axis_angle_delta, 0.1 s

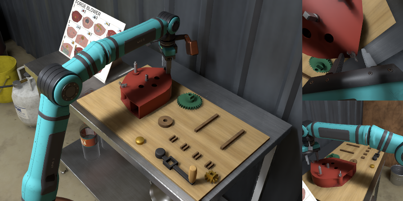R 808 190 96, 0 0 -100, 31 95 0, 54. Base. Camera 47 -880 959, 42 66 -63, 84 -54 0

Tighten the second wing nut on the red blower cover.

position: 0.1 0.0 0.0; rotation: 0.58 0.79 0.20 0.1; gripper: 1.4
